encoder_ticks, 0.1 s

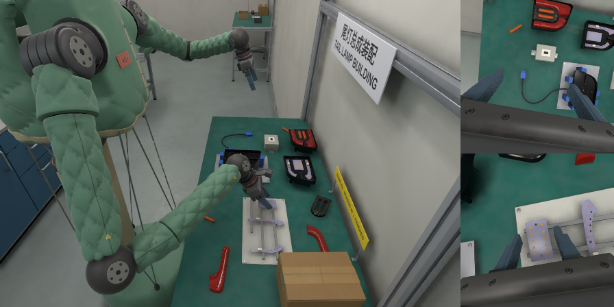R joints 16 37 -49 117 8 -75 -125, 651 -146 833, 57 2 -82, 3 -100 0, 55. L joints 23 61 -24 136 56 -95 -135, 595 337 1123, 36 -4 -93, -10 -99 0, 110. Torso joints 853. Base. Camera 537 -925 1616, -3 81 -58, 100 4 0
2234,2471,1486,3375,2140,1194,628,55,2311,2742,1772,3593,2686,966,514,110,853,0,0,2048

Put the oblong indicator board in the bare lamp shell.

2232,2470,1485,3370,2137,1199,629,55,2311,2742,1772,3593,2686,966,514,110,853,0,0,2048
